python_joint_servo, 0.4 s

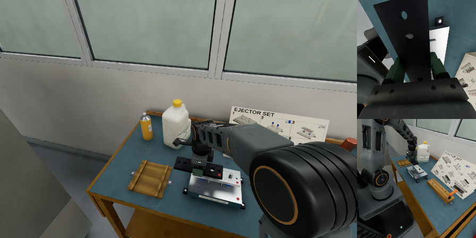R joints -24 14 110 0 56 119, 434 169 154, 0 0 -100, 100 -8 0, 58. Torso joints 424. Base. Camera 27 182 687, 79 14 -59, 17 -99 0
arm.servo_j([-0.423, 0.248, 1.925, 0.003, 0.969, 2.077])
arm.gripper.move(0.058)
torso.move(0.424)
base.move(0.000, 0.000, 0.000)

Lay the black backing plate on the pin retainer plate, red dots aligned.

arm.servo_j([-0.236, 0.223, 1.957, 0.001, 0.961, 1.893])
arm.gripper.move(0.045)
